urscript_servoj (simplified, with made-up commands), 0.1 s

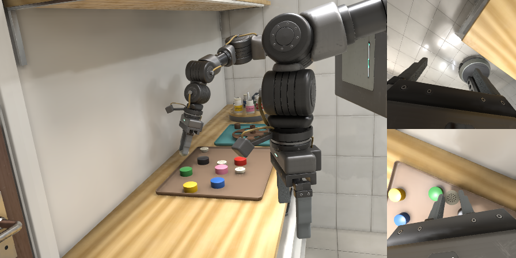R joints 91 20 -105 73 -61 -8 128, 684 -164 79, 33 9 -94, 27 -96 0, 34. L joints 130 59 -142 93 -73 19 117, 480 540 181, 0 0 -100, 0 -100 0, 110. Torso joints 767. Base. Camera 629 1113 504, 1 -96 -27, -99 2 -10
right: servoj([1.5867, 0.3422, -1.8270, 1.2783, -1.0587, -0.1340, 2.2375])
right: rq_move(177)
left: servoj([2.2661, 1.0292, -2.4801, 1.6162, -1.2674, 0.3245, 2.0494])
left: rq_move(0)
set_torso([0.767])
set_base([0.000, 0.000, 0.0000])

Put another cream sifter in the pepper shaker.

right: servoj([1.6093, 0.4904, -1.8254, 1.4201, -1.0765, -0.1643, 2.2812])
right: rq_move(199)
left: servoj([2.2705, 1.0298, -2.4801, 1.6183, -1.2707, 0.3246, 2.0498])
set_torso([0.766])
set_base([0.000, 0.000, 0.0003])
